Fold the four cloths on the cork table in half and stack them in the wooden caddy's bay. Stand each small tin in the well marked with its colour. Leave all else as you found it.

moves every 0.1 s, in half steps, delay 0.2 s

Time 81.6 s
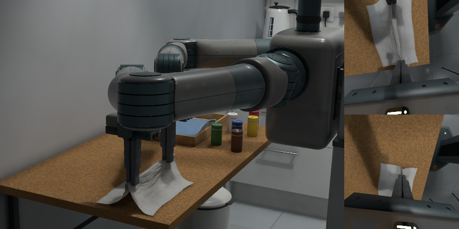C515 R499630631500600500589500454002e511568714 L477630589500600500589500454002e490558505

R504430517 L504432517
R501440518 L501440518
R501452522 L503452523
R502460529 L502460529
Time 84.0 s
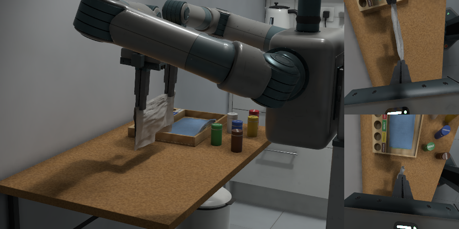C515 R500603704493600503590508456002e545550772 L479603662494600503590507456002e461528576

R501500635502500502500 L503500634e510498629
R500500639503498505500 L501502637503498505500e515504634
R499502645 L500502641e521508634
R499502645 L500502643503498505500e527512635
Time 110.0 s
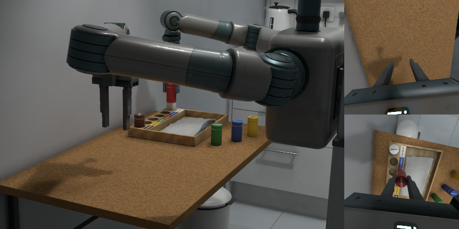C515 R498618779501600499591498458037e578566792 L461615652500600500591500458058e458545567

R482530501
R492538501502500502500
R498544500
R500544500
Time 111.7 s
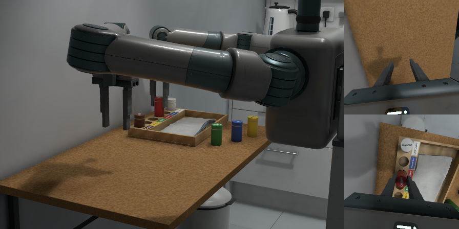C515 R490631780500600500591500458037e575573791 L461615652500600500591500458058e458545567

R502524498
R500520498
R500514498
R500510498
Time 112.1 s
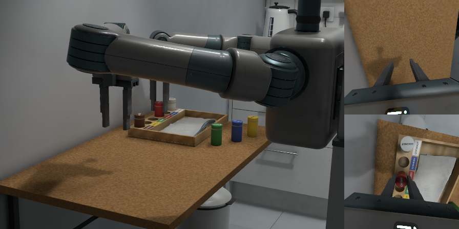C515 R491637780500600500591500458037e575576791 L461615652500600500591500458058e458545567

hold
R502500498
hold
hold
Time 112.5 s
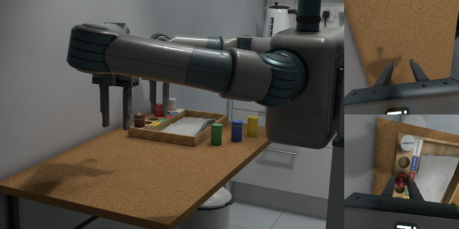C515 R490638780500600500591500458037e575576791 L461615652500600500591500458058e458545567

R502500498500500500521
hold
hold
hold
hold
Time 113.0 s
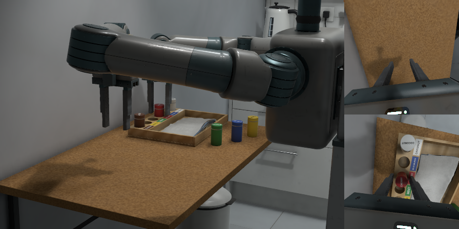C515 R491638780500600500591500458058e575577791 L461615652500600500591500458058e458545567

hold
R502490500
R502476500
R500454500
R500432498e488466498
R500424498e488462498
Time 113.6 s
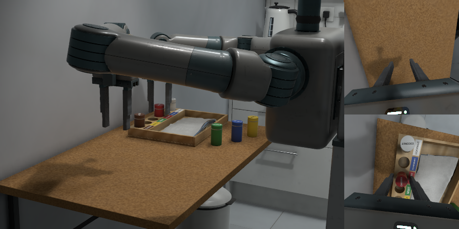C515 R491636780500600500591500458058e575575791 L461615652500600500591500458058e458545567

R502428498e488460498
R502448498e488476496
R502468498e488488496
Re490498497
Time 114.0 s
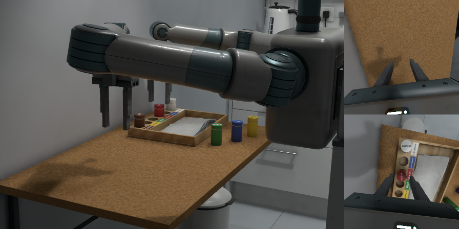C515 R490626780500600500591500458058e575571791 L461615652500600500591500458058e458545567

hold
hold
hold
hold
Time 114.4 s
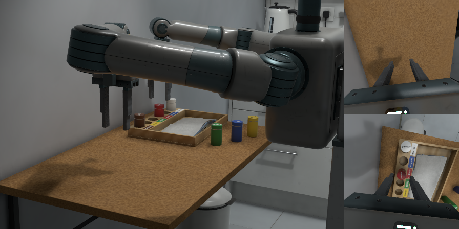C515 R490624780500600500591500458058e574569791 L461615652500600500591500458058e458545567

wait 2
Re494496497 Le497498504
hold
Re496490497 L502500498e497492504
R502500498e496488497 Le497492504
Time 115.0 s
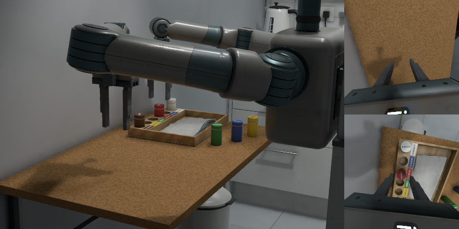C515 R490623780500600500591500458058e574569791 L461615652500600500591500458058e458544567

Re496486497 Le497488504
Re496484497 Le495488503
Re496484497 Le495486503
Re496480497 Le495484505
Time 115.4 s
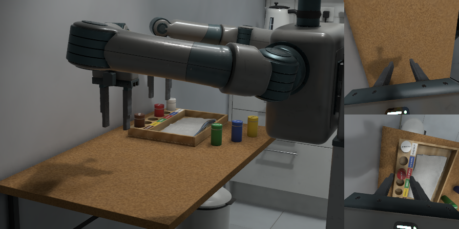C515 R491623780500600500591500458058e575566791 L461615652500600500591500458058e457542567

Re496480497 Le495482505
Re496476497 Le495480505
Re495476495 Le495480505
R500500498e495474495 Le495480505
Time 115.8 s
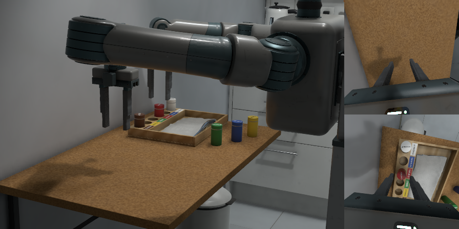C515 R491623780500600500591500458058e575564791 L461615652500600500591500458058e457540568

Re495474495 Le495478505
Re495474495 Le495480507
Re495474493 Le495478507
Re495472493 Le497478508
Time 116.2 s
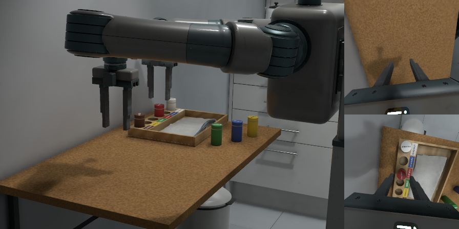C515 R490624780500600500591500458058e575559790 L461616652500600500591500458058e456535568

Re495470493 L502500498e497476508
Re495470493 Le497476508
Re493472493 Le497478508
Re493474493 Le497480508
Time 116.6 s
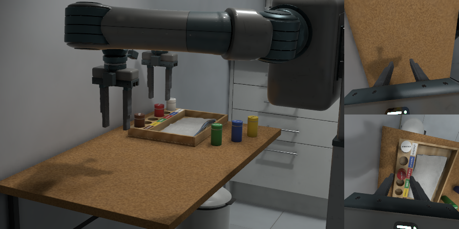C515 R490624780500600500591500458058e575554790 L461616652500600500591500458058e456531569

Re493476491 Le499480508
Re493474491 Le499478508
Re493472491 Le499476508
Re491472491 L502498498e499478508
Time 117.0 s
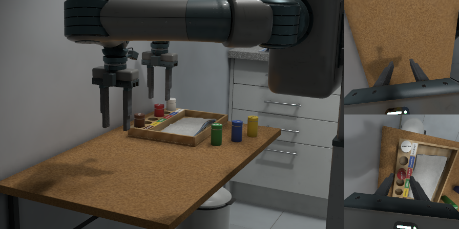C515 R490624780500600500591500458058e575549789 L461616652500600500591500458058e455528570

Re491474491 Le499480508
Re492474489 Le501482508
R502496500e490472488 Le501478510
Re490470486 Le501476510
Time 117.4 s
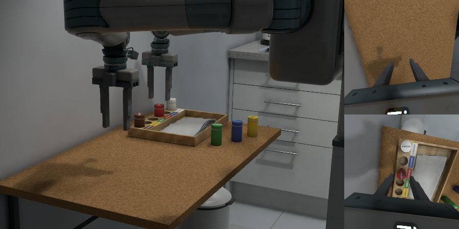C515 R490624780500600500591500458058e575546788 L461616652500600500591500458058e455525571

Re490470486 Le501474510
Re490472486 Le501478510
R502498498e490476488 L502498498e501482510
Re490480488 Le501484508
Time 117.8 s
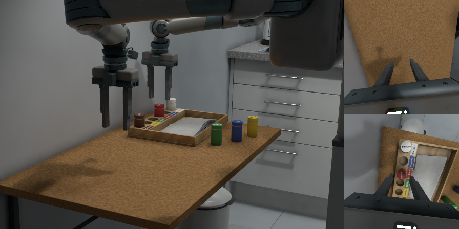C515 R490624780500600500591500458058e574540787 L461616652500600500591500458058e455520572

Re490484488 Le501486508
hold
Re489488490 L502496498e501490506
L502496498e501492506
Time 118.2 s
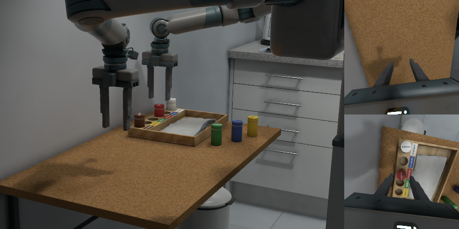C515 R490624780500600500591500458058e574537786 L461616652500600500591500458058e456518573

R502494498
hold
R502496498
hold
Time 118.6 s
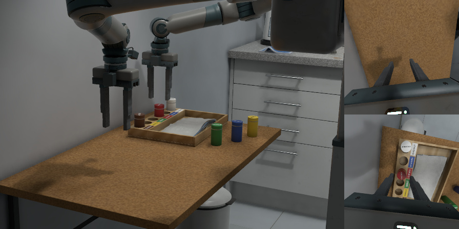C515 R490624780500600500591500459058e574535785 L461616652500600500591500458058e456516573

hold
R515494482
R531492464
R550490445
R563488430
R570488417
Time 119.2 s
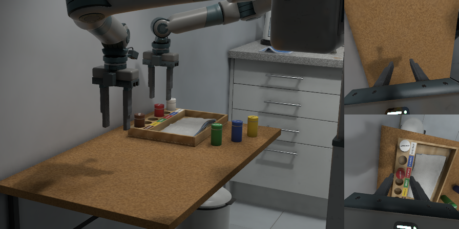C515 R493623777500600500591500458058e577535786 L461615652500600500591500458058e456516573

R578488408e540498514
R582490405
R585490403
R582492405
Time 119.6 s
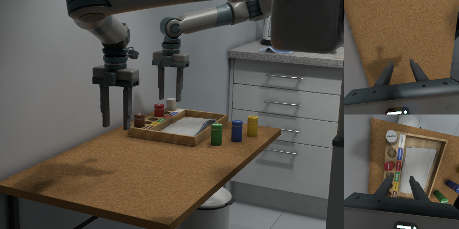C515 R502622766499600500591501458058e583535788 L461615652500600500591500458058e456516573

R578494408
R575496412
R573498413
R575500414
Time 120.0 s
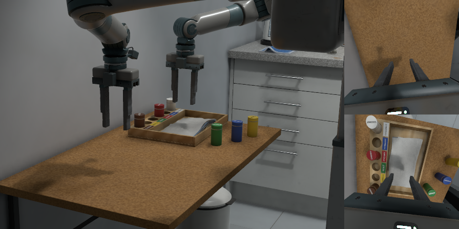C515 R514621752499600501591501458058e589536790 L461615652500600500591500458058e456516573

R577504412
R577508412
R575510414
R566512421e496528487
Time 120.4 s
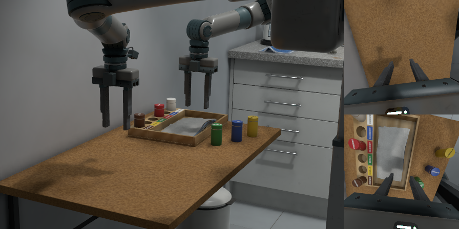C515 R527621736499600500591501458058e593540789 L461615652500600500591500458058e456516573

R558514432
R544514446
R534518460
R521522477
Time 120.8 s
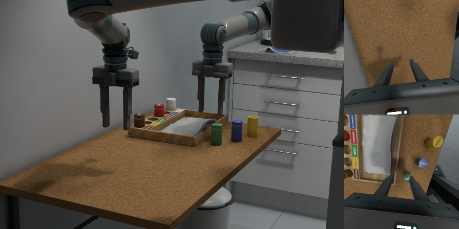C515 R537623724499600500591501458058e592545787 L461615652500600500591500458058e456516573

R512528488
R507538495
R504546499
R502552498
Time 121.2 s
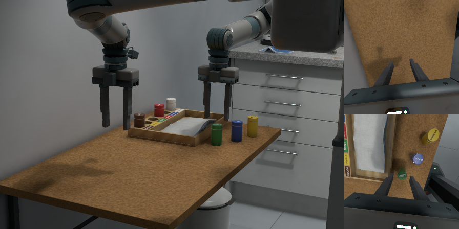C515 R540627720500600500591500458058e593548786 L461615652500600500591500458058e456516573

R500552500
R500548498
R500540500
R502526498
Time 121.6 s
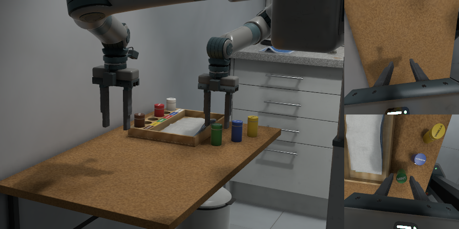C515 R541636720500600500591500458058e594552784 L461615652500600500591500458058e456516573

R502514498500500500500
hold
hold
hold
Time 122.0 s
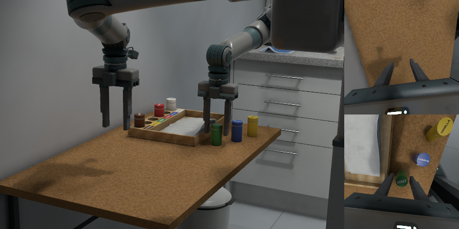C515 R541640720500600500591500458058e594553783 L461615652500600500591500458058e456516573

R502498500500500500494
hold
R502498500500500500494
hold
